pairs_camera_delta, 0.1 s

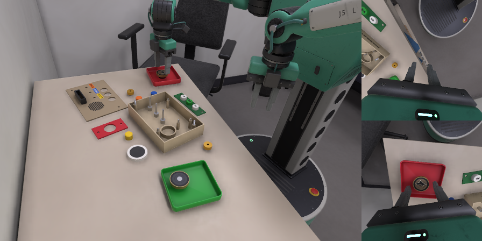R -72 -209 969, -6 78 62, 59 53 -61, 59. L 217 -45 664, -6 77 63, 96 22 -17, 30. Base. Camera 506, 6 -77 -63

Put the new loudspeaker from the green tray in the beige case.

R: position x=+5 y=-8 z=-33 rotation rx=+0.2 ry=-1.0 rz=-0.3 | L: position x=+0 y=+0 z=+0 rotation rx=+0.1 ry=+0.0 rz=+0.0 | base forward=+0 left=+0 turn_left=+0.0
